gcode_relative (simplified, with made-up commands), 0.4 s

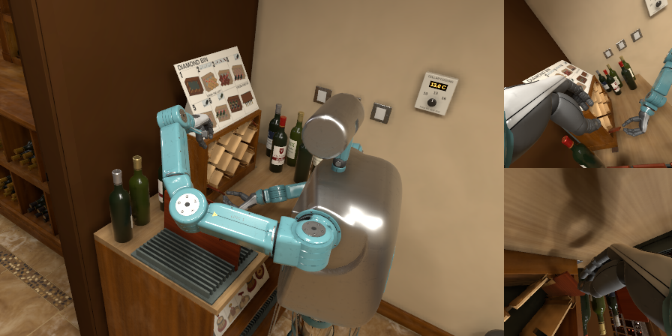R 492 -297 80, 98 -14 11, 17 62 -77, 6, tips 15 36 124, 21 57 126, 4 57 126. L 495 -83 442, -12 -38 -92, -15 92 -37, 30, tips 15 -24 124, 21 -69 126, 5 -69 125. Base. Camera -20 944 1053, 27 -81 -52, -92 -37 10

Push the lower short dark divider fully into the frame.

T1 G91 G1 X0.0 Y0.0 Z0.0 A0.0 B0.0 C0.0 S0.4
T1 M100 (thumb) 0.2 4.4 0.1
T1 M100 (index) 0.0 -3.0 0.1
T1 M100 (middle) 0.0 -4.5 0.1
T2 G91 G1 X0.0 Y0.0 Z0.0 A0.0 B0.0 C0.0 S29.4
